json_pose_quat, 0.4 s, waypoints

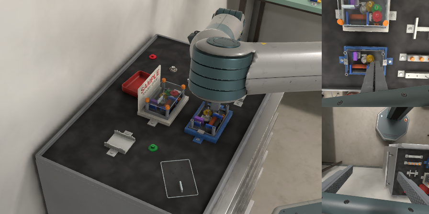R 471 -225 416, 0 0 -100, 0 100 0, 128. L 469 258 48, 0 0 -100, 26 -97 0, 2. Base. Camera 122 1153 858, 38 -65 -66, -85 -53 3
{"right": {"position": [0.471, -0.225, 0.416], "rotation": [0.001, 0.000, -1.000, 0.000], "gripper": 0.128}, "left": {"position": [0.469, 0.258, 0.048], "rotation": [0.002, -0.992, -0.129, -0.002], "gripper": 0.002}, "base": [0.000, 0.000, 0.000]}

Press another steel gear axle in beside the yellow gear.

{"right": {"position": [0.471, -0.224, 0.416]}, "left": {"position": [0.469, 0.258, 0.039], "rotation": [-0.001, -0.991, -0.130, -0.003], "gripper": 0.000}}
